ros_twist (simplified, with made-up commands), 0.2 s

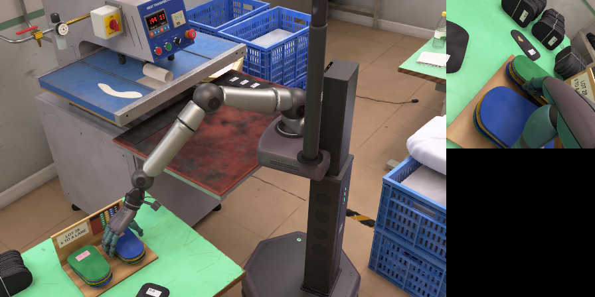R 430 606 61, 1 3 -100, 30 95 3, 96, tips 15 -17 120, 21 111 121, 4 111 123, -13 111 119, -28 108 100. Base. Camera -477 1481 1296, 41 -71 -58, -88 -47 -5

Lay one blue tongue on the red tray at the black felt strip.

twist: {linear: {x: 0.000, y: 0.000, z: 0.000}, angular: {x: 0.00, y: 0.00, z: 0.00}}
gripper: {position: 0.091}
thumb: {thumb_x: 0.000, thumb_y: 0.040, thumb_z: 0.010}
index: {index_x: 0.000, index_y: -0.046, index_z: 0.008}
middle: {middle_x: 0.000, middle_y: -0.030, middle_z: 0.000}
ring: {ring_x: 0.000, ring_y: -0.030, ring_z: 0.000}
little: {little_x: 0.000, little_y: -0.020, little_z: 0.012}
cmd_vel: {linear: {x: 0.000, y: 0.000}, angular: {z: 0.00}}
